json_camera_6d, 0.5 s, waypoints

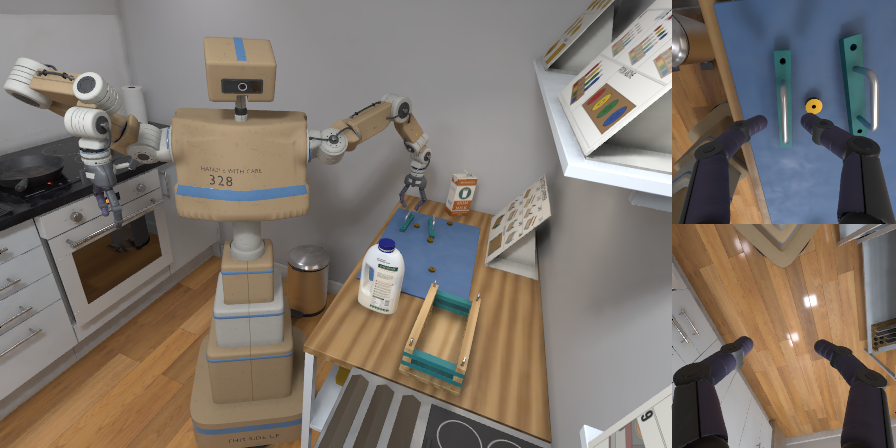R -561 -17 964, -7 87 49, 73 38 -57, 62, tips 0 -40 146, 0 39 147. L 324 -79 1671, -8 87 50, 90 28 -34, 33, tips 0 25 146, 0 -25 147. Base. Camera 837, 7 -86 -50
{"right": {"position": [-0.561, -0.017, 0.964], "rotation": [0.683, -0.316, 0.659, 0.727, 0.385, -0.569], "gripper": 0.062, "thumb": [0.000, -0.040, 0.146], "index": [0.000, 0.039, 0.147]}, "left": {"position": [0.324, -0.079, 1.671], "rotation": [0.435, -0.419, 0.797, 0.897, 0.276, -0.345], "gripper": 0.033, "thumb": [0.000, 0.025, 0.146], "index": [0.000, -0.025, 0.147]}, "base": [0.000, 0.000, 0.000]}

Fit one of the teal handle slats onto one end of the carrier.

{"right": {"position": [-0.561, -0.018, 0.964], "rotation": [0.683, -0.316, 0.659, 0.727, 0.385, -0.569], "gripper": 0.062, "thumb": [0.000, -0.040, 0.146], "index": [0.000, 0.039, 0.147]}, "left": {"position": [0.319, -0.019, 1.706], "rotation": [0.436, -0.420, 0.796, 0.897, 0.272, -0.348], "gripper": 0.034, "thumb": [0.000, 0.025, 0.146], "index": [0.000, -0.025, 0.147]}, "base": [0.000, 0.000, 0.000]}
